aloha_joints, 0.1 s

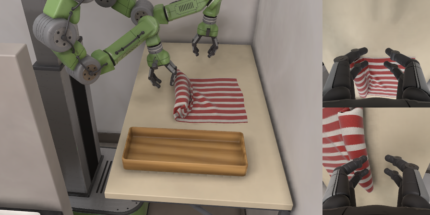R joints -49 -38 51 94 128 121 4, 320 10 874, 25 0 -97, -97 -2 -25, 40, tips 19 -28 147, 18 28 147, -18 28 147, -18 -28 147. L joints 4 -9 56 62 116 153 -67, 474 227 908, -10 -1 -99, 99 2 -10, 40, tips 18 28 146, 18 -28 147, -18 -28 147, -18 28 146. Torso joints 763. Base. Camera 463 -1196 1655, -11 79 -60, 99 12 -1
[0.073, -0.165, 0.974, 1.091, 2.018, 2.667, -1.171, 0.32, 0.018, 0.028, 0.146, 0.018, -0.028, 0.147, -0.018, -0.028, 0.147, -0.018, 0.028, 0.146, -0.862, -0.658, 0.888, 1.645, 2.227, 2.113, 0.077, 0.32, 0.019, -0.028, 0.147, 0.018, 0.028, 0.147, -0.018, 0.028, 0.147, -0.018, -0.028, 0.147, 0.763, 0.000, 0.000, 0.000]

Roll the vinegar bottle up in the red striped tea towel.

[0.083, -0.160, 0.971, 1.094, 2.024, 2.658, -1.174, 0.32, 0.018, 0.029, 0.146, 0.018, -0.028, 0.146, -0.018, -0.028, 0.146, -0.018, 0.028, 0.146, -0.885, -0.664, 0.865, 1.663, 2.238, 2.080, 0.121, 0.32, 0.018, -0.029, 0.147, 0.018, 0.028, 0.147, -0.018, 0.028, 0.146, -0.018, -0.028, 0.147, 0.763, 0.000, 0.000, 0.000]
